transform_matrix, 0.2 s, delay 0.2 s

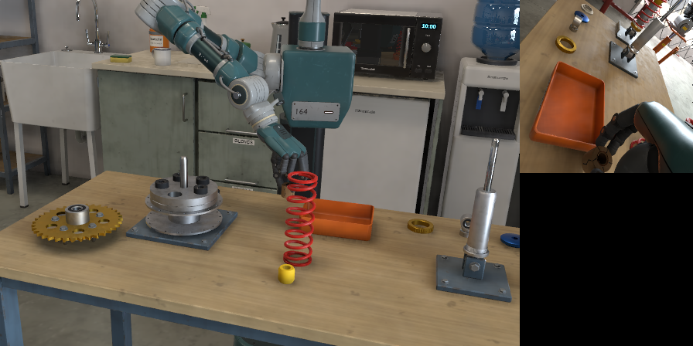R 474 -68 100, 1 0 -100, 55 84 1, 23, tips 15 28 124, 24 66 125, 6 66 125, -10 43 56, -22 42 51. Camera 1662 -129 539, -94 0 -33, -1 100 3
matrix: -0.838 0.546 0.009 0.474 0.546 0.838 0.001 -0.068 -0.007 0.006 -1.000 0.100; gripper: 0.023; thumb: 0.015 0.028 0.124; index: 0.024 0.066 0.125; middle: 0.006 0.066 0.125; ring: -0.010 0.043 0.056; little: -0.022 0.042 0.051

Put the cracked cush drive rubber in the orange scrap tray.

matrix: -0.925 0.381 0.009 0.478 0.381 0.925 0.003 0.021 -0.008 0.006 -1.000 0.100; gripper: 0.008; thumb: 0.016 0.042 0.121; index: 0.023 0.059 0.124; middle: 0.005 0.060 0.123; ring: -0.010 0.042 0.056; little: -0.021 0.042 0.051
